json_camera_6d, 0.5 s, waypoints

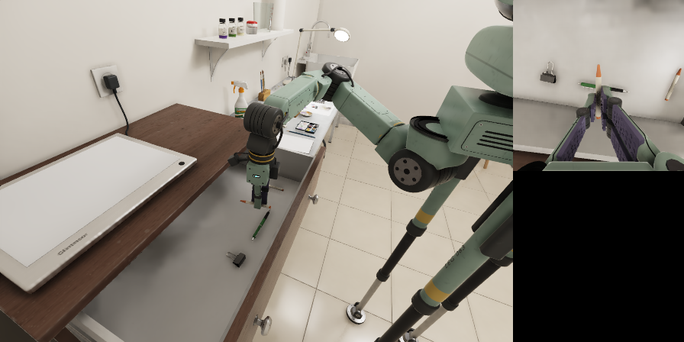R 6 86 659, -4 81 59, 26 -56 79, 7. Camera 566, 4 -81 -59
{"arm": {"position": [0.006, 0.086, 0.659], "rotation": [-0.965, -0.185, 0.187, 0.260, -0.561, 0.786], "gripper": 0.007}}

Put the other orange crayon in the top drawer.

{"arm": {"position": [0.002, 0.158, 0.711], "rotation": [-0.965, -0.186, 0.184, 0.258, -0.560, 0.787], "gripper": 0.000}}
